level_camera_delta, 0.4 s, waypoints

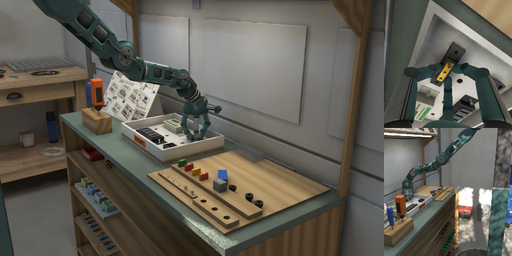R 11 503 1381, 0 100 3, -84 2 -54, 24, tips 0 -23 153, 16 9 150, -16 9 151. Base. Camera 1389, 0 32 95, 100 1 0

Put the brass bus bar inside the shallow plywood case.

R500510499499500501485t500515494i498492498m501492497 B500500500
